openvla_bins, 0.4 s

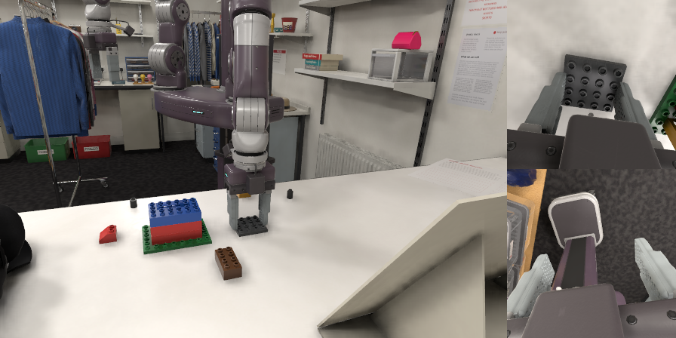R -451 -284 1012, -3 94 35, -77 -24 59, 94. L -10 108 709, -2 94 34, -94 10 -33, 57. Base. Camera 364, 3 -94 -34

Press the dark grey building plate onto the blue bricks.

128 128 128 128 128 128 255 128 120 125 129 128 128 125 128 128 128
